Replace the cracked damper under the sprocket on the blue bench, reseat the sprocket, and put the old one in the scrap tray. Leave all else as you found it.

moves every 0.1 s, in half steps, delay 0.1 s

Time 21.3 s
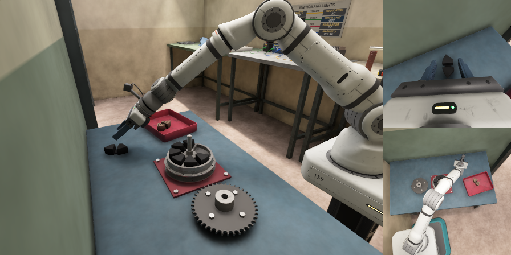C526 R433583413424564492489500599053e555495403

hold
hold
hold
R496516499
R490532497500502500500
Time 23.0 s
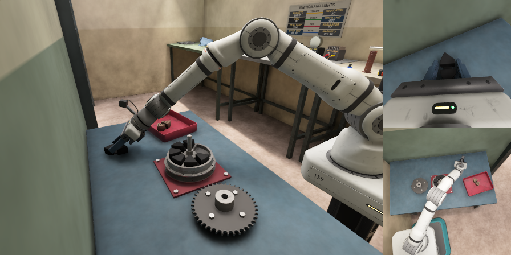C526 R428597412424564492490500600040e547506403

hold
hold
hold
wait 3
R500474502500500502500
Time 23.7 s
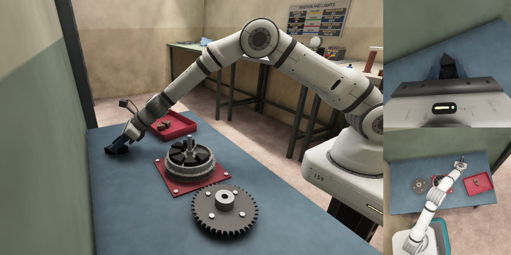C526 R428596412424564492490500600035e547506403

R505448503501498506500
R519438505501492506500
R533450505501484504500
R544464508500472502500
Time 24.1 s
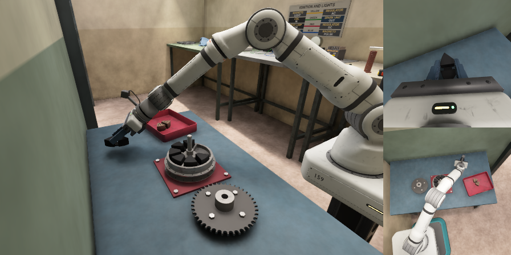C526 R431586413422561488484499599035e553498404

R550476509498464500500
R558484510498462498500
R564488507498460498500
R571484500500460498500
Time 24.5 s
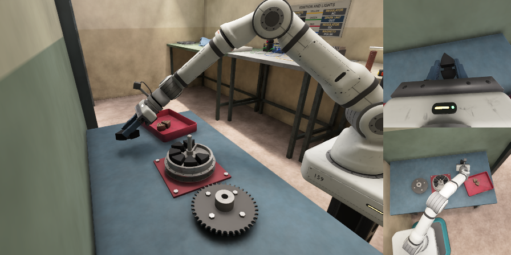C526 R441582414427561471462499593035e557494409

R574486497500460498500
R566484493500460498500
R555488490500460498500
R551490489500460498500
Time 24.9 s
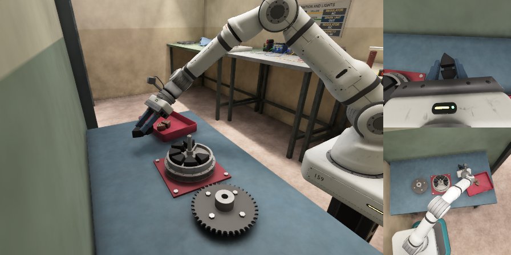C526 R455579414439562451438500578035e562490414

R553488486500460500500
R555488486500460500500
R556488484500460500500
R556488484500460498500
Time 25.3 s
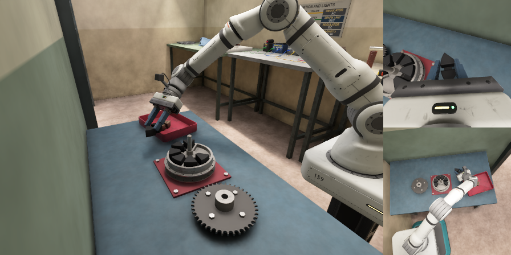C526 R468576410457562435416499554035e565489417

R558486484500462498500
R556488482500462498500
R556488480500460500500
R552488481500460500500
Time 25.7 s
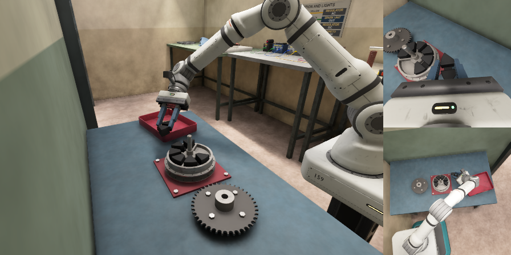C526 R479574407475563426405500532035e565489418

R550488481500460500500
R553486478500460498500
R557486474500462498500
R562484467502462500500
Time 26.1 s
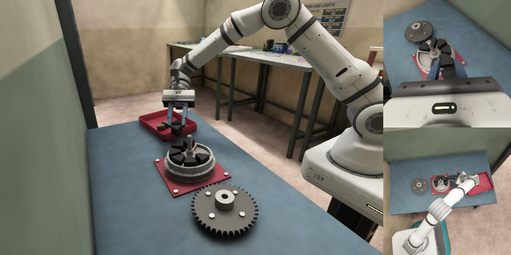C526 R491571402500563422400500501035e566488416

R565484460502460500500
R561484457500460500500
R554486456500460500500
R545492463500462500500
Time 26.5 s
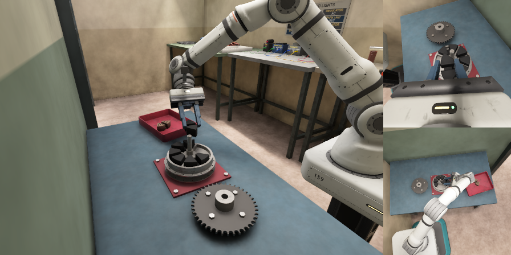C526 R503568395518564425403500476035e567485412

R536504471500466500500
R527524478500478500500
R520542481500490498500
R510548488
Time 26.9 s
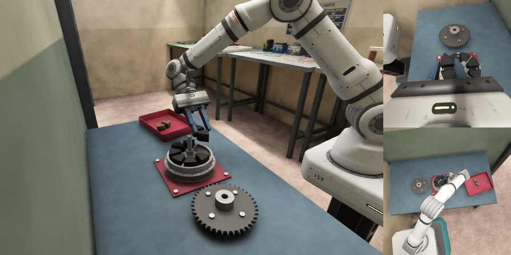C526 R510571389533564431410500456035e566484407

R503546495500500500500
R500528500
hold
hold
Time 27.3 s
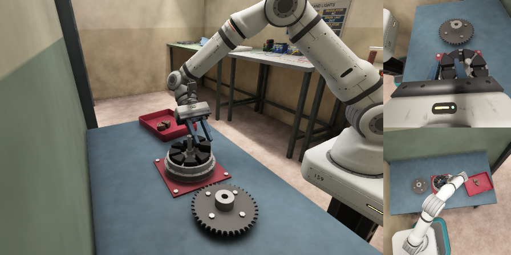C526 R511579388534564431410500456035e563487407

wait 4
R500504500500504500500
R500508498502510500500
R500514500
R502518500
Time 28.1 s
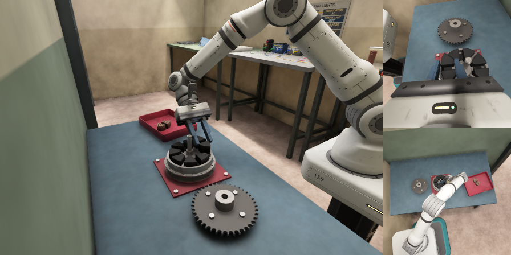C526 R511580388532564430409500459035e564487408

R500522500
R500522500
R500522500
R500524500
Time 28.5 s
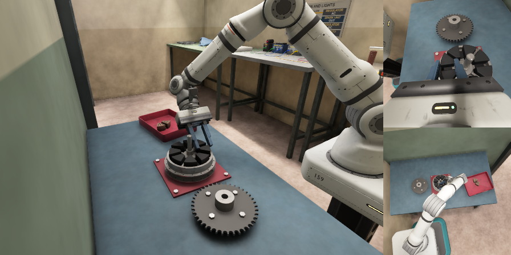C526 R511583388531564430408500460035e562488408

R500524500502500502500
R500528500
hold
hold
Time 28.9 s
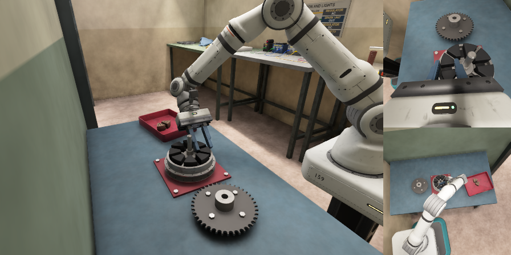C526 R511585388530564430408499460035e561489409

hold
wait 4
R500516500504500499500
R500504500502500500510
R500502500502500500508
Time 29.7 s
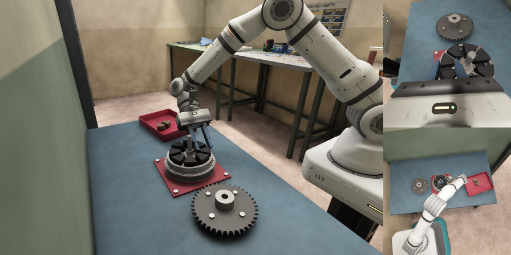C526 R511585388530564429408499460035e562489409

hold
hold
R496498499
R495480505
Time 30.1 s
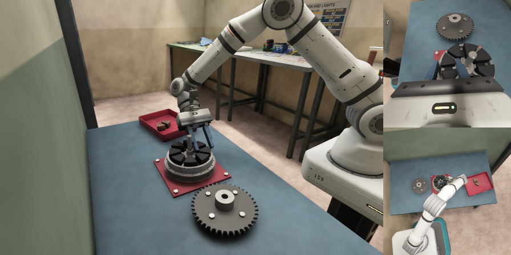C526 R511585388531564430408500460042e562489408

R495462509500502500500
R505452505500506500500
R513458494500512500500
R527476474500520500500
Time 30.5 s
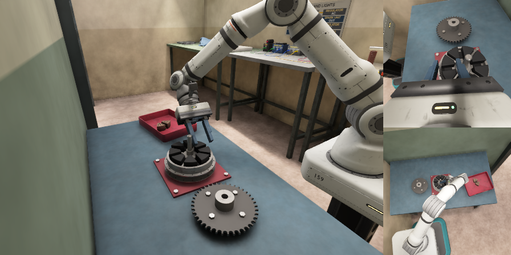C526 R511577389528564429407500463043e567484408

R536494456500530500500
R537504446500534500500
R534508443500536500526
R526508444500536500500
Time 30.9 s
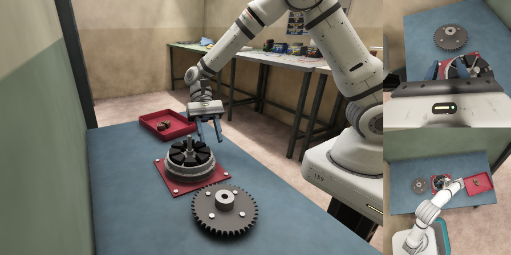C526 R518576379512564425401500483043e577475403

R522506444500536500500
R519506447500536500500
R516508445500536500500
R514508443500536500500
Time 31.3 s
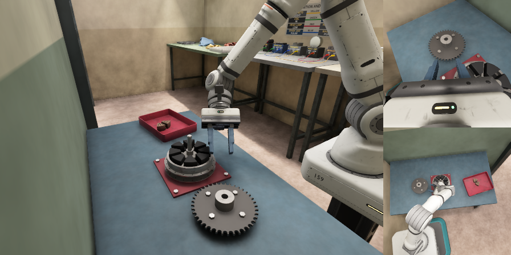C526 R522578368492564424401500510044e586468398

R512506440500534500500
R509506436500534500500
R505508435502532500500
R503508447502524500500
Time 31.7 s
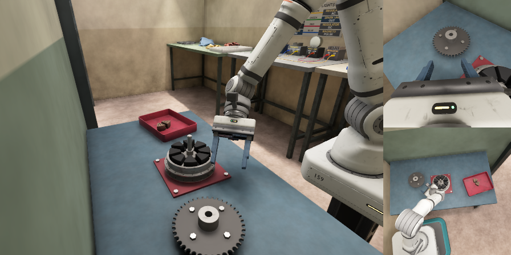C526 R524579356475564427405500532069e592465392

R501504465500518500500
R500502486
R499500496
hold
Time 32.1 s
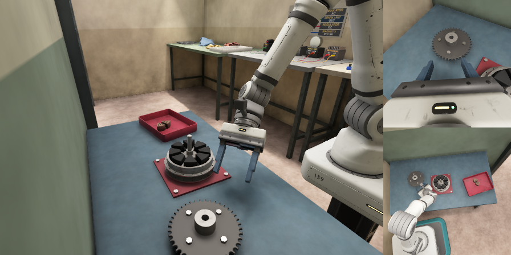C526 R525580348466565432411500545069e595464388

hold
hold
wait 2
R485500482
R471500464500502500500
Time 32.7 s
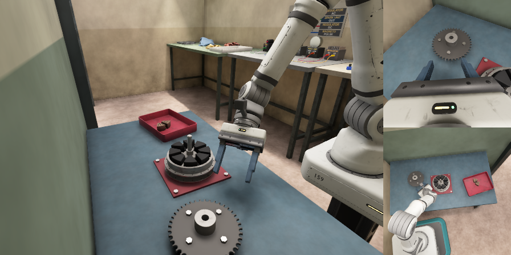C526 R524580347466564432411500545069e594464387

R454500446
R449500439500502500500
R456500448500502500500
R469500464
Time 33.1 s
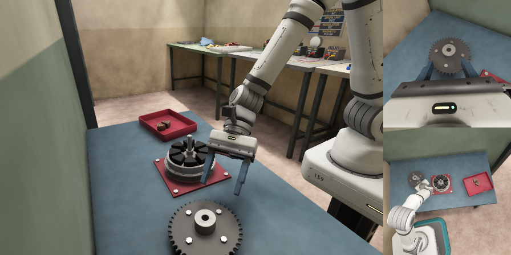C526 R515580336465565432411500546069e590466383

R483498482
hold
hold
hold
